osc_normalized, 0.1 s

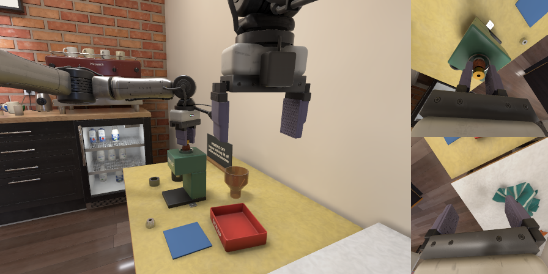R 500 64 324, 2 3 -100, 98 -19 1, 94. L 520 468 211, 0 1 -100, -86 -51 -1, 28. Camera 330 -160 375, 37 90 -23, 92 -38 1

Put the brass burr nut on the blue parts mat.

[0.000, 0.000, 0.000, 0.000, 0.000, 0.000, -1.00, 0.000, 0.000, 0.000, 0.006, 0.006, -0.306, 0.40]
